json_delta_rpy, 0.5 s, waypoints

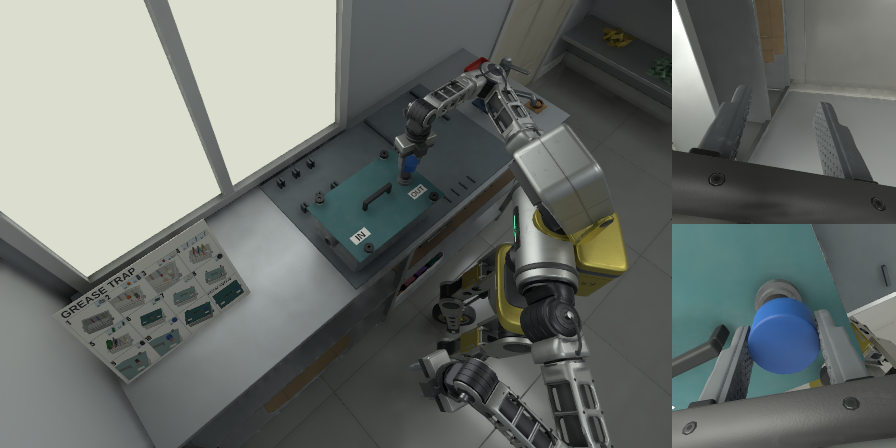R 371 -269 245, 0 0 -100, -80 -60 1, 48. L 290 366 261, 29 -11 -95, -54 80 -26, 50. Base. Camera 460 562 1219, 8 -50 -86, -98 -18 1

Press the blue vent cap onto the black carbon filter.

{"right": {"position": {"x": 4.1, "y": 5.4, "z": -8.5}, "rotation": {"roll": 0.2, "pitch": -0.2, "yaw": 0.1}, "grip": 0.35}, "left": {"position": {"x": 0.0, "y": -0.4, "z": 0.3}}}
